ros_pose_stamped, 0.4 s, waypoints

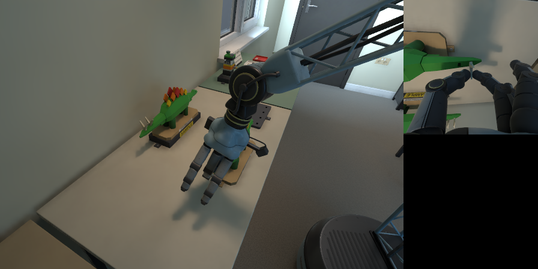R 820 87 117, 27 1 -96, 34 94 11, 2, tips 0 -12 175, 30 94 176, 0 13 178, -30 94 176. Base. Camera 808 509 569, 8 -79 -61, -99 -12 2
pose: {position: {x: 0.8195, y: 0.0866, z: 0.1171}, orientation: {x: 0.178, y: 0.975, z: 0.030, w: 0.133}}
gripper: {position: 0.0016}
thumb: {thumb_x: 0.0000, thumb_y: -0.0122, thumb_z: 0.1750}
index: {index_x: 0.0303, index_y: 0.0942, index_z: 0.1762}
middle: {middle_x: 0.0000, middle_y: 0.0127, middle_z: 0.1782}
ring: {ring_x: -0.0303, ring_y: 0.0942, ring_z: 0.1763}
base: {forward: 0.0000, left: 0.0000, turn_left: 0.000}

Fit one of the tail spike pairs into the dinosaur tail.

pose: {position: {x: 0.8197, y: 0.0868, z: 0.1172}, orientation: {x: 0.177, y: 0.975, z: 0.030, w: 0.134}}
gripper: {position: 0.0076}
thumb: {thumb_x: 0.0000, thumb_y: -0.0153, thumb_z: 0.1739}
index: {index_x: 0.0303, index_y: 0.0940, index_z: 0.1763}
middle: {middle_x: 0.0000, middle_y: 0.0161, middle_z: 0.1767}
ring: {ring_x: -0.0303, ring_y: 0.0941, ring_z: 0.1763}
